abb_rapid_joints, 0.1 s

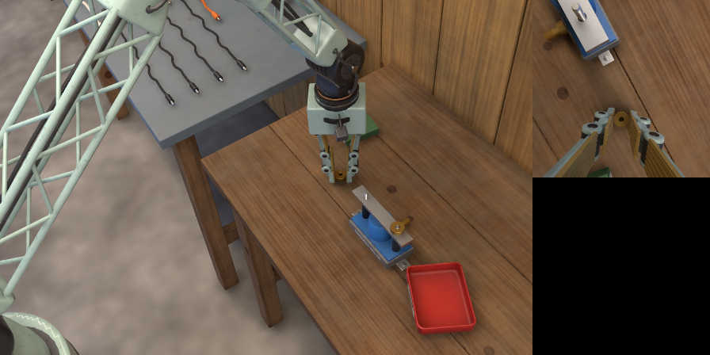R joints -10 48 100 0 32 -44, 819 140 29, 0 0 -100, -81 59 0, 26. Torso joints 161. Camera 313 -652 1140, 24 60 -76, 86 -50 -12
MoveAbsJ [-10.1,47.9,99.9,0.0,32.1,-43.7], vmax, fine, tool0;
g_MoveTo 26.2;
Set_torso [161.1];

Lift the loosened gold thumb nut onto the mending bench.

MoveAbsJ [-10.0,48.2,99.9,0.0,31.8,-38.7], vmax, fine, tool0;
g_MoveTo 17.6;
